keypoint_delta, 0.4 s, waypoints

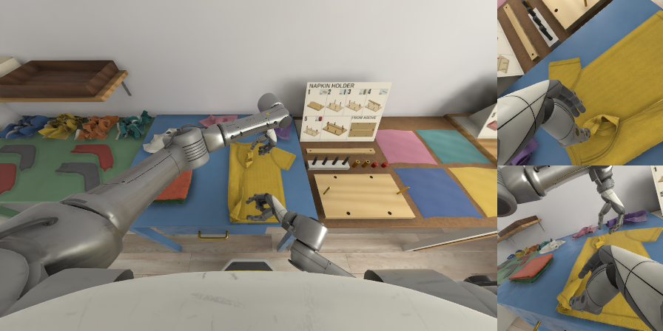R 2 608 234, -85 52 0, -2 -3 100, 25, tips 14 22 134, 16 80 136, 7 47 80, -11 44 71. L 40 601 526, -61 79 0, -79 -61 -1, 32, tips 15 -27 134, 25 -75 135, 7 -75 135, -12 -75 131. Base. Head 0 54. Camera 1450, 0 81 58, 100 0 0

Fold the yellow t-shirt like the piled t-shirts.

R528443501541551497532542504t500499500i500501500m500500500r500500499 L501450492526529501552521501t498507500i500494500m500494500r500494500 B500500500
